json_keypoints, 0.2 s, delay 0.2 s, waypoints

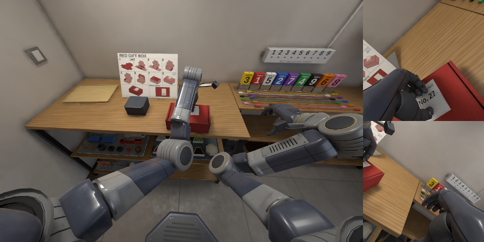R 470 -318 1004, 34 0 -94, 94 0 34, 75, tips 15 1 124, 21 91 126, 4 92 125, -12 93 121, -27 90 109. L 649 -22 918, -16 1 -99, -99 2 16, 30, tips 15 -23 125, 21 -68 125, 4 -70 125, -12 -71 122, -27 -73 109. Base. Head 4 46. Camera 113 4 1363, 69 5 -72, 7 -100 0
{"right": {"points": [429.1, -317.5, 1117.0, 425.5, -317.7, 988.0, 514.9, -317.6, 1020.6], "thumb": [15.3, 1.4, 124.2], "index": [21.1, 91.4, 125.7], "middle": [4.2, 91.6, 125.1], "ring": [-12.4, 92.6, 121.3], "little": [-26.6, 89.9, 108.8]}, "left": {"points": [669.0, -23.0, 1036.3, 624.6, -21.9, 922.0, 674.2, -22.8, 913.8], "thumb": [15.1, -23.4, 124.6], "index": [20.6, -67.6, 124.9], "middle": [3.7, -69.7, 125.1], "ring": [-12.5, -70.6, 122.0], "little": [-27.2, -73.1, 109.5]}, "base": [0.0, 0.0, 0.000], "head": [0.069, 0.803]}

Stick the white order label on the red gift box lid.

{"right": {"points": [431.0, -317.8, 1117.5, 425.9, -316.9, 988.6, 515.3, -316.6, 1019.9], "thumb": [15.3, 1.7, 124.2], "middle": [3.6, 91.3, 125.2], "ring": [-12.4, 92.7, 121.4], "little": [-27.5, 93.4, 107.2]}, "left": {"points": [711.8, -23.0, 1033.4, 665.8, -21.9, 919.3, 719.6, -22.8, 910.6], "thumb": [15.4, -23.5, 125.0], "index": [21.5, -74.6, 125.7], "middle": [4.5, -70.8, 125.2], "ring": [-12.5, -70.5, 122.0], "little": [-27.2, -73.3, 109.5]}, "base": [0.6, 0.0, 0.000], "head": [0.068, 0.803]}
